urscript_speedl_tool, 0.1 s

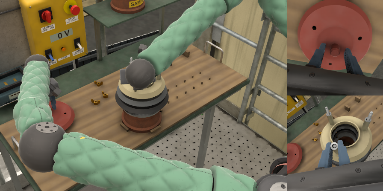R -19 768 968, -8 66 75, 99 0 11, 14. L -367 963 1008, 0 100 0, -77 0 -63, 44. Base. Camera 1043, 1 66 75, 100 -1 0

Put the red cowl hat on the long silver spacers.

speedl(in_tool([-0.048, 0.002, 0.047, -0.01, -0.03, 0.00]), a=5) # right
rq_move(255) # right
speedl(in_tool([0.004, 0.001, 0.005, 0.03, -0.02, -0.02]), a=5) # left
rq_move(246) # left
set_base([0.000, 0.000, 0.00])
